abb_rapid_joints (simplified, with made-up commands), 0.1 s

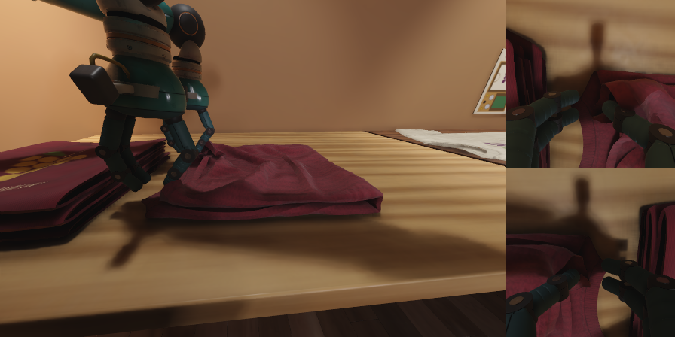R joints 126 8 -84 80 -81 74 168, 362 218 45, -4 11 -99, -33 94 12, 24, tips 0 -21 145, 12 20 146, -12 20 146. L joints 111 72 -87 96 -84 84 -23, 537 280 46, -3 11 -99, 34 -93 -11, 25, tips 0 22 145, 12 -20 146, -12 -20 146. Torso joints 388. Base. Head 15 22. Camera 186 24 149, 90 24 -37, 26 -97 0
T_ROB_R: MoveAbsJ [125.6,8.4,-83.9,80.2,-81.0,74.0,167.9], v10, fine, tool0;
T_ROB_R: g_MoveTo 23.7;
T_ROB_R: Set_thumb [0.0,-20.7,144.6];
T_ROB_R: Set_index [11.5,20.1,145.9];
T_ROB_R: Set_middle [-11.5,19.9,146.0];
T_ROB_L: MoveAbsJ [111.0,72.4,-87.4,95.9,-84.5,83.9,-22.5], v10, fine, tool0;
T_ROB_L: g_MoveTo 24.9;
T_ROB_L: Set_thumb [0.0,21.7,144.8];
T_ROB_L: Set_index [11.5,-20.4,146.4];
T_ROB_L: Set_middle [-11.5,-20.1,146.4];
Set_torso [387.7];
Set_base [0.0,0.0,0.0];
Set_head [15.0,22.0];

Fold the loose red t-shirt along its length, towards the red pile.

T_ROB_R: MoveAbsJ [124.4,9.6,-82.5,81.4,-81.2,71.5,167.6], v60, fine, tool0;
T_ROB_R: g_MoveTo 26.7;
T_ROB_R: Set_thumb [0.0,-22.4,145.0];
T_ROB_R: Set_index [11.5,21.6,146.2];
T_ROB_R: Set_middle [-11.5,21.4,146.3];
T_ROB_L: MoveAbsJ [112.4,71.0,-88.5,95.0,-85.4,88.0,-22.0], v60, fine, tool0;
T_ROB_L: g_MoveTo 26.2;
T_ROB_L: Set_thumb [0.0,22.6,144.9];
T_ROB_L: Set_index [11.5,-20.8,146.6];
T_ROB_L: Set_middle [-11.5,-20.5,146.6];
Set_base [0.0,0.1,0.0];
